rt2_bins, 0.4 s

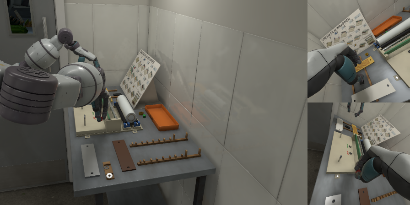R 639 19 909, 0 0 -100, 46 89 0, 6, tips 21 44 153, 33 69 154, 9 71 154. L 623 473 971, 0 0 -100, -100 -1 0, 41, tips 21 -28 153, 33 -89 154, 9 -89 154. Base. Camera 523 -1140 1476, 28 88 -39, 96 -28 5

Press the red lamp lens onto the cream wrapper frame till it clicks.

0 130 189 128 127 128 182 255 128 128 128 128 128 128 128 128 128 128 128 128 128 128 128 168 128 128 128 128 128 128 128 128 128 128 128 128
